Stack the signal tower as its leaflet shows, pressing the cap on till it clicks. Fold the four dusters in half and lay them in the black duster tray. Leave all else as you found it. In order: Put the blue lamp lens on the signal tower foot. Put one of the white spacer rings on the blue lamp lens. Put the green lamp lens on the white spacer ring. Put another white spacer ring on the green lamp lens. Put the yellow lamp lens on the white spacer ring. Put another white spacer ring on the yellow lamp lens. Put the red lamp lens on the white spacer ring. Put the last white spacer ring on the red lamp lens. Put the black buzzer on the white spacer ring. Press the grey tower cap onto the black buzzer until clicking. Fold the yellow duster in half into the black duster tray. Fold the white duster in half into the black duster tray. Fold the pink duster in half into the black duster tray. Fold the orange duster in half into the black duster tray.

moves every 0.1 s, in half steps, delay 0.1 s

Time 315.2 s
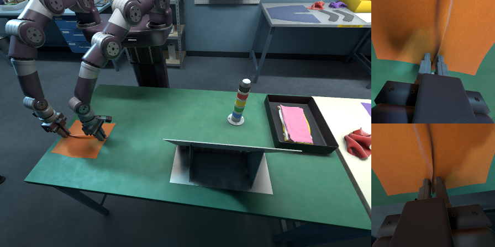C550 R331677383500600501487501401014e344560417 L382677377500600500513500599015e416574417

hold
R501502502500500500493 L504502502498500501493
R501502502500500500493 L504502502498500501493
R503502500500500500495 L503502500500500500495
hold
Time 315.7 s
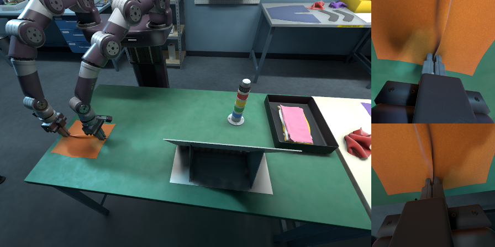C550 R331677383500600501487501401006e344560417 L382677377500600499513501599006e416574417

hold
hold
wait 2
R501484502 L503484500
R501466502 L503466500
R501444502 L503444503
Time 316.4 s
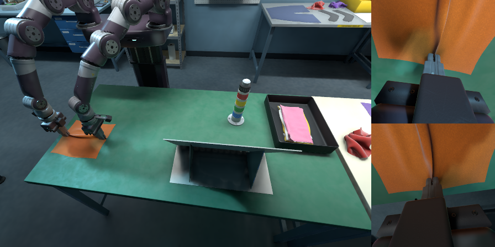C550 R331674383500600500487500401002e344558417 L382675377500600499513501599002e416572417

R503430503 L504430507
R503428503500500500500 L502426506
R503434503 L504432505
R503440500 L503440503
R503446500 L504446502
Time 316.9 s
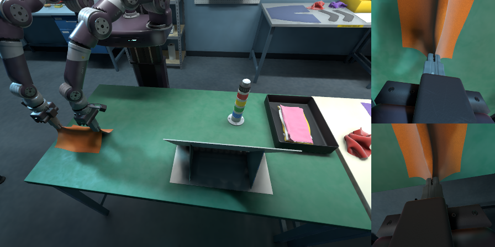C550 R331656383500600500487500401002e344539418 L382657377500600499513501599002e415550416

R508450503 L508450503
R514452507 L514452504
R521454508 L522454507
R529456509500502500500 L530456511
R539458511 L537458512502502499500
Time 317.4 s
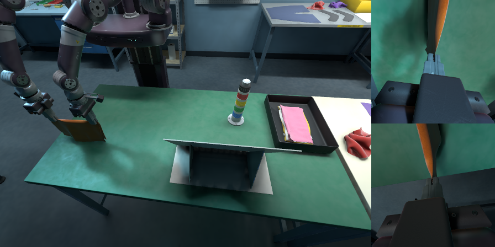C550 R335645384500600500487500401002e346529420 L385645378500600499513501599002e417539417

R544458514 L544460514
R551460516 L551462516
R558462518502502499500 L557462517500502500500
R565466520 L564466519
R571468520 L569468522
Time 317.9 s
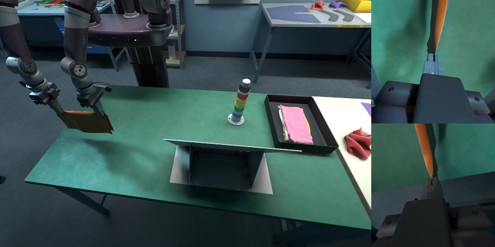C550 R350633388500600500485500401002e357516423 L400634382499600499515501599002e426522419

R575472522 L575472522
R579474524 L578474522502502499500
R583478526502502499500 L582478524
R585482524 L582482524
R570486519 L568488520
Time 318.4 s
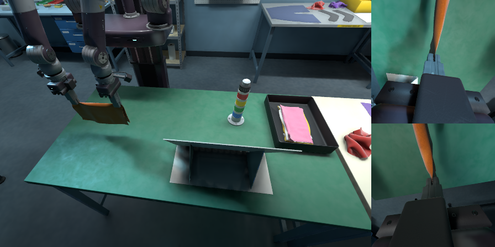C550 R368628394499600500484500401002e368509426 L419628387499600499516501599002e436512421

R549492516 L549492513
R524496509 L525496507
R507500505
hold
hold
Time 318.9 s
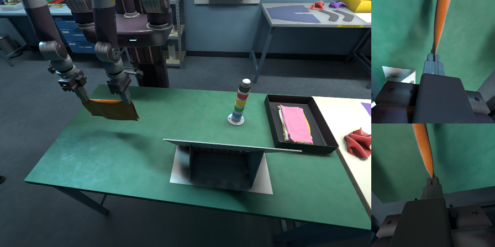C550 R377626396500600501484501401002e375507428 L428627389500600499516501599002e442509422

R501498502 L501498504
hold
hold
hold
hold
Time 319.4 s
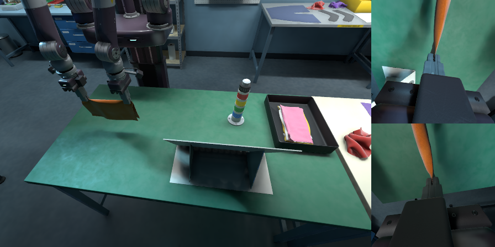C550 R377626396500600501484501401002e375507428 L428627389500600499516501599002e442509422

hold
R500498503 B501503502
B502508505
B503515509
B505521514
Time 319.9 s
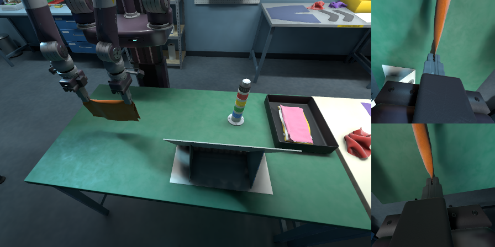C550 R381626394500600501486501401002e379507426 L432627388500600499514501599002e446509421

B506528518
B508534521
B509539525
B510544528
B510550532
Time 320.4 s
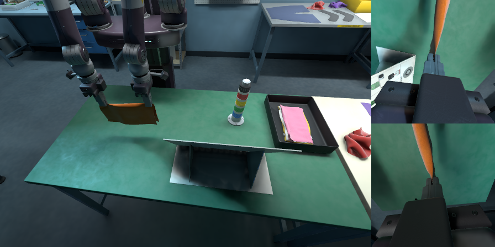C550 R409626385500600501494501400002e404507416 L460627383500600499506501600002e471509417

B511554534
B512558537
B513562540
B513565541
B514568543
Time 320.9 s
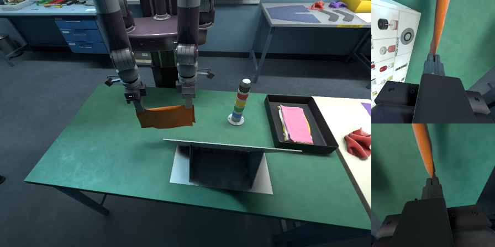C550 R456626374500600501508501400002e447507405 L507627380500600499492501600002e513509416

B514569544
B514570545
L500498503 B514572546
B514572546
B514571545
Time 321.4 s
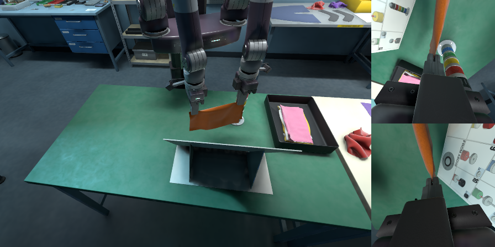C550 R508626371500600501524501403002e489507400 L558627384500600499476501597002e553508419

B514570544
R498498501499500498500 B514567543
R497498503 B514565542
B513563540
B512560538
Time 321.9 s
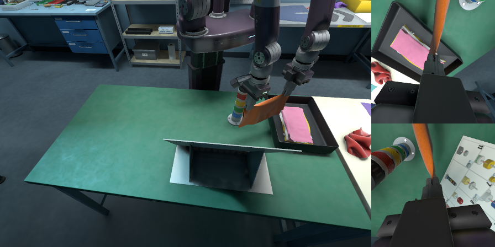C550 R569626377500600500540500409002e549507403 L615627399500600499459501591002e609508434

B511555535
B511551532
L496498501500500497500 B510546529
B509541526
B508535523
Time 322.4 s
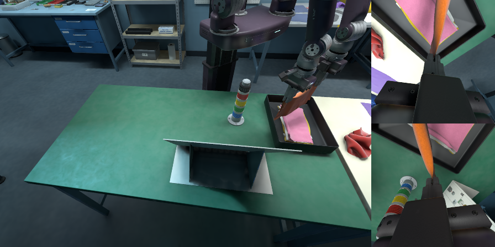C550 R606626386500600500550500414002e580507409 L649627413501600499450501586002e636508446

L496498501500500500500 B507529519
B505523515
B504517511
R494498500 L494496500 B502511507
hold
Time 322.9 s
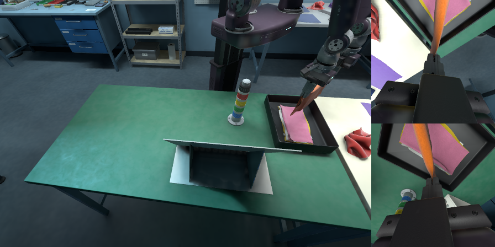C550 R625626393500600500555500417002e601507415 L667627422500600499445501583002e654508456

hold
hold
hold
hold
hold
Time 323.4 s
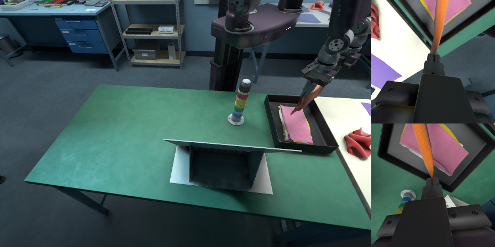C550 R625626393500600500555500417002e601507415 L666627422501600499445501583002e654509456

hold
hold
hold
hold
hold
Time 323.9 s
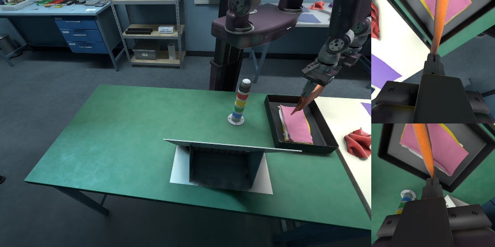C550 R625626393500600500555500417002e601507415 L666627422501600499445501583002e654509456

hold
R495498491500494500500 L487498501500494500500
R487498479500486500500 L472498498500486500500
R481498469500480500500 L459498496500480500500
R480498462498474501500 L452500494500474500500
R481500460498472501500 L449500497498472501500
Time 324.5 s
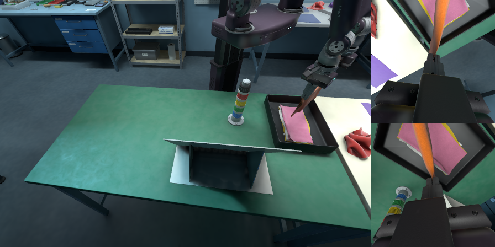C550 R623626389500600501563501422002e599507412 L661627422501600500437501578002e651508455

R484500463497472500500 L448500498498472501500
R488498468499472498500 L449500499498472501500
R489498472500472500500 L450500501500472503500
R490500474498474501500 L452500500500474503500
R492502475498474501500 L452502500500474500500
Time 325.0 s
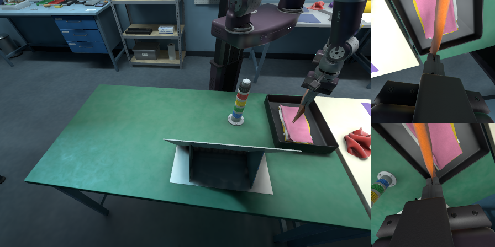C550 R619626379500600501581500442002e596509407 L648627420501600499419501558002e643508454

R494502478500472500500 L453502501500472500500
R497502481499472498500 L453502501500472503500
R498500486497472500500 L454502503500472503500
R501502489498472501500 L456502504498472501500
R502502493500474500500 L456504504500472500500
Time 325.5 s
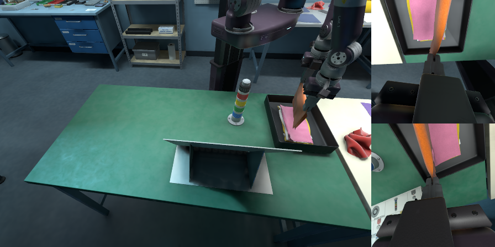C550 R618627372500600500594500467002e595512403 L634628420501600499406501533002e633508453

R502506496500474500500 L457508506500474500500
R497522497499482498500 L467522505498484501500
R491538502 L479538503500494503500
R490542504500498500500 L487542503
R493534504 L491534502
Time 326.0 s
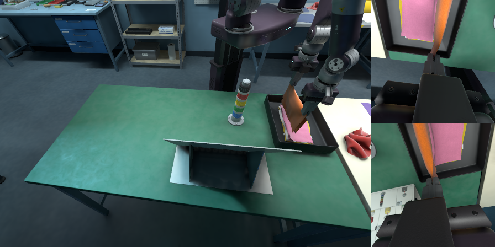C550 R617633371500600500598500482002e596516401 L625633421501600500402501518002e629513451

R497518503 L497518503
R498504504 L500504503
hold
hold
L500498503
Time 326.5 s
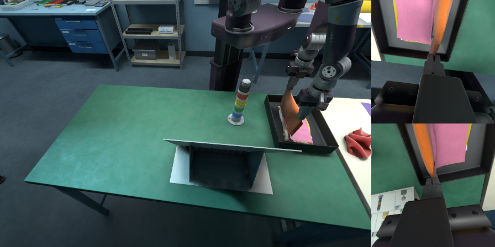C550 R616638371500600500598500482002e596519400 L624638421500600500402500518002e628516449

hold
hold
hold
hold
L500498503499498498500
R501500502 L501500502
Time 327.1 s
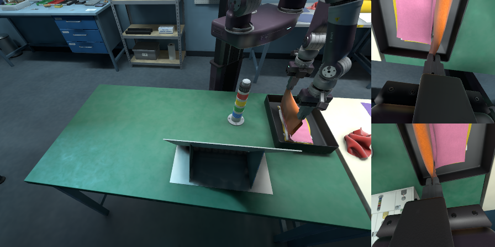C550 R616638371500600500598500482002e596519400 L624638421500600500402500518002e628516449

R507506502 L507508502
R511514501 L511516501
R518524500 L518522500
R526528499 L524526497
R528528499 L529528496
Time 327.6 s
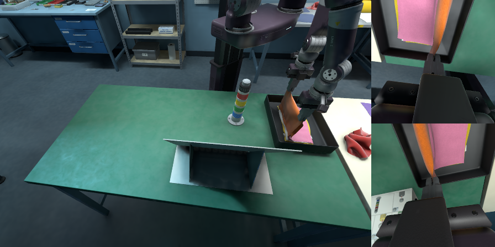C550 R618641371500600501598500482002e598523399 L627642421501600499402501517002e629519448

R528526499 L530528498
R528526499 L528526499
R528526499 L528526499
R528526499 L528526499
R527528498 L527526498
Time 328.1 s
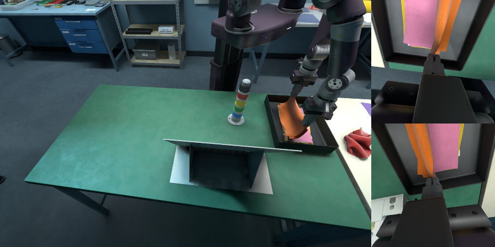C550 R626649370500600501598501482002e603532399 L634650420501600500402501517002e635526444

R527528498 L527528498
R526528499 L527530498500500500500
R526528499 L527528498
R526530499 L527528498
R526528499 L527528500
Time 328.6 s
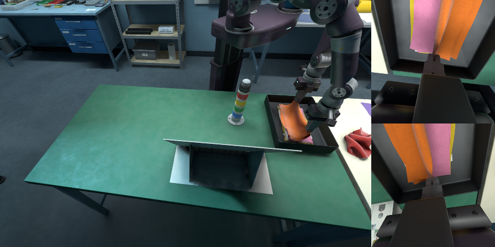C550 R634657369500600501598501482002e607543399 L642658418500600500402500517002e640534442

R527526498 L528528499
R527528498 L529526496
R528528499 L527526498
R527528500 L526528499
R523526499 L524526497
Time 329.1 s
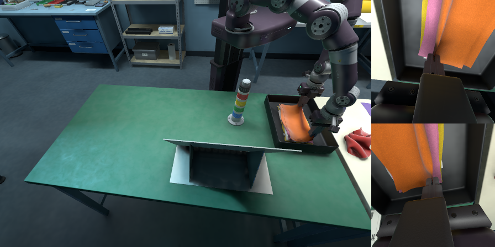C550 R641666368500600501598501482002e610555400 L650666417500600500402500518002e646542441

R517520498 L520520499
R513512499 L513512499
R507506502 L506506500
hold
hold
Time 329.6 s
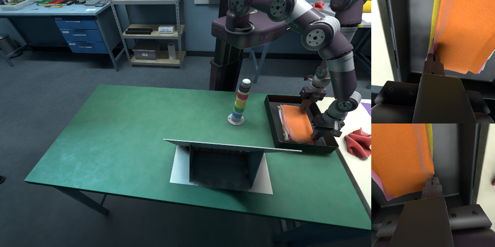C550 R646671367500600501598500483002e611564401 L654672416501600500402501518002e649548441

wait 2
L500498503
R498498501500500500526 L500498503500500500526
R501498502 L501498502
R506496500 L506498500
R508496501 L508498501
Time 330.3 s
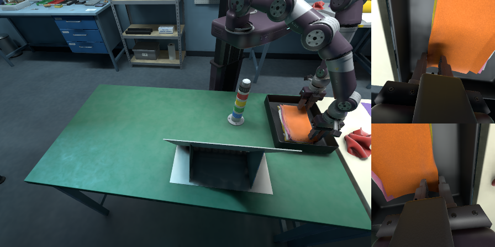C550 R646671367500600501598500482028e612564402 L655671416501600500402501518028e650548441

R508496501 L508498501
R508496501 L508496501
R508494501 L510492499
R510490499 L510488499
R511484501 L511484501
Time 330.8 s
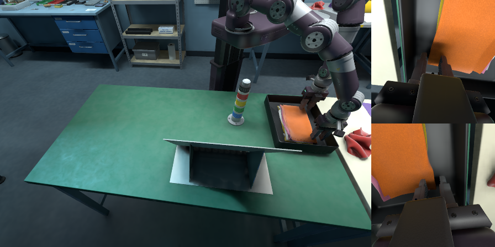C550 R649670367500600501598500482028e612566402 L657671416500600500402501517028e651547441

R510476502 L510478502
R507466502 L507468502500500500503
R503450500 L503452500
R498436501500500500517 L497438503500500500514
R488426505 L488428505
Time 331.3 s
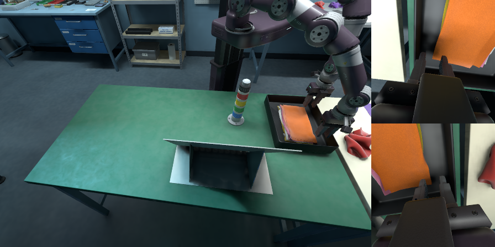C550 R651663366500600500598500483028e613559402 L659663416500600499402501517031e653540442

R478420506500500500537 L478422506500500500520
R471416507 L471418507
R466418506501500502520 L466420506502500499520
R463422506 L461424507
R461432507501500502509 L461432507501500502508
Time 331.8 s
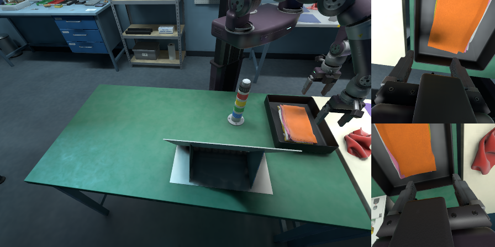C550 R645640367501600500598499482085e609531402 L653640417501600499402502517085e646518448

R466446506 L467448508
R474462504 L476464505
R487480503 L487480503
hold
hold
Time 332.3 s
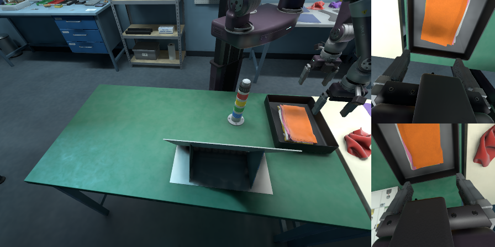C550 R638630368501600500598499482094e606522403 L646630418501600499402501518093e642511452

hold
hold
hold
L497498503
R498498501
R498498501 L498500501
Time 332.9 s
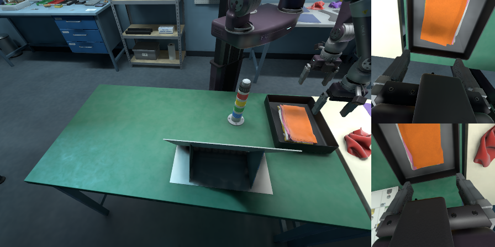C550 R638630368500600500598500483094e606522403 L646630418501600499402501518093e642511452

hold
hold
hold
hold
hold
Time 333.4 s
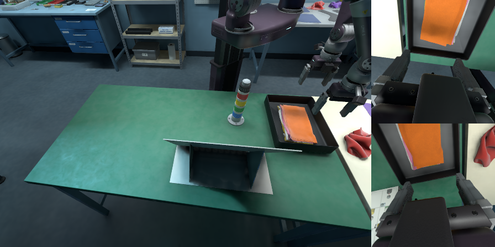C550 R638630368500600500598500483094e606522403 L646630418501600499402501518093e642511451

hold
hold
hold
hold
hold
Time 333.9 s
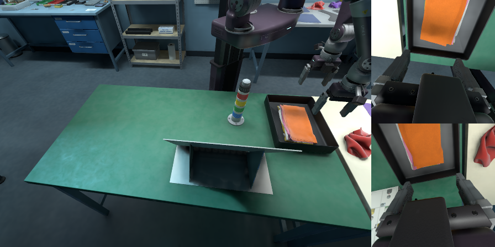C550 R638630368500600500598500483094e606522403 L646630418501600499402501518093e642511451

done
